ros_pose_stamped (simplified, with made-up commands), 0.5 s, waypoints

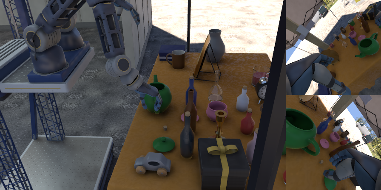R 675 -326 123, 0 0 -100, 99 16 0, 26, tips 13 20 105, 18 59 106, 3 59 105, -10 59 102. L 544 43 353, 0 0 -100, -100 0 0, 81, tips 13 10 103, 18 -89 104, 3 -89 105, -11 -90 102. Camera 782 -1202 699, -13 85 -51, 99 11 -7
right_pose: {position: {x: 0.6746, y: -0.3258, z: 0.1230}, orientation: {x: -0.649, y: -0.761, z: 0.001, w: 0.002}}
right_gripper: {position: 0.0261}
right_thumb: {thumb_x: 0.0127, thumb_y: 0.0200, thumb_z: 0.1047}
right_index: {index_x: 0.0176, index_y: 0.0588, index_z: 0.1056}
right_middle: {middle_x: 0.0034, middle_y: 0.0586, middle_z: 0.1054}
right_ring: {ring_x: -0.0105, ring_y: 0.0592, ring_z: 0.1024}
left_pose: {position: {x: 0.5437, y: 0.0429, z: 0.3529}, orientation: {x: 0.707, y: -0.707, z: 0.000, w: 0.000}}
left_gripper: {position: 0.0806}
left_thumb: {thumb_x: 0.0126, thumb_y: 0.0103, thumb_z: 0.1033}
left_index: {index_x: 0.0178, index_y: -0.0890, index_z: 0.1043}
left_middle: {middle_x: 0.0034, middle_y: -0.0895, middle_z: 0.1053}
left_ring: {ring_x: -0.0106, ring_y: -0.0901, ring_z: 0.1021}

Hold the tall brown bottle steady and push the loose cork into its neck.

right_pose: {position: {x: 0.7300, y: -0.3185, z: 0.0512}, orientation: {x: -0.635, y: -0.773, z: 0.002, w: 0.001}}
right_gripper: {position: 0.0256}
right_thumb: {thumb_x: 0.0126, thumb_y: 0.0200, thumb_z: 0.1047}
right_index: {index_x: 0.0176, index_y: 0.0589, index_z: 0.1055}
right_middle: {middle_x: 0.0034, middle_y: 0.0587, middle_z: 0.1055}
right_ring: {ring_x: -0.0105, ring_y: 0.0591, ring_z: 0.1024}
left_pose: {position: {x: 0.5439, y: 0.0430, z: 0.3528}, orientation: {x: 0.707, y: -0.707, z: 0.000, w: 0.000}}
